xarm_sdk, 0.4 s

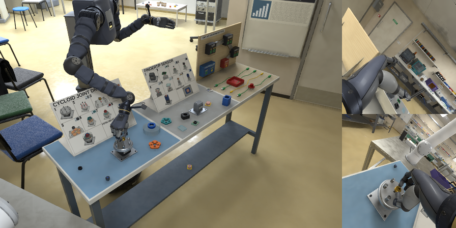R 309 -647 85, 0 -19 -98, -26 -95 18, 8, tips 17 29 107, 18 61 108, 7 44 67, -10 42 60, -21 40 54. L 460 166 465, 35 -93 -7, -94 -35 -6, 96, tips 15 12 123, 21 -106 124, 4 -106 125, -13 -107 122, -28 -104 102. Base. Camera 636 -1690 963, -6 83 -56, 100 8 1
right.set_servo_cartesian([309.1, -646.9, 84.9, 169.4, -2.6, -15.0])
right.set_gripper_position(72)
right.move_thumb(16.9, 29.3, 106.6)
right.move_index(18.0, 60.8, 107.6)
right.move_middle(6.5, 44.2, 67.5)
right.move_ring(-9.7, 41.9, 59.8)
right.move_little(-21.0, 40.3, 54.4)
left.set_servo_cartesian([460.2, 166.2, 465.0, -140.0, -84.8, -109.4])
left.set_gripper_position(850)
left.move_thumb(15.0, 12.0, 123.1)
left.move_index(21.1, -105.6, 124.2)
left.move_middle(4.0, -106.2, 125.3)
left.move_ring(-12.6, -106.9, 121.5)
left.move_little(-28.2, -104.4, 102.2)
base.move(0.0, 0.0, 0.0)

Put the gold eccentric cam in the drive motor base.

right.set_servo_cartesian([309.3, -648.2, 81.3, 168.9, -2.8, -15.2])
right.set_gripper_position(53)
right.move_thumb(16.9, 30.6, 105.9)
right.move_index(19.1, 58.3, 106.4)
right.move_middle(6.5, 44.3, 67.2)
right.move_little(-20.6, 40.4, 54.5)
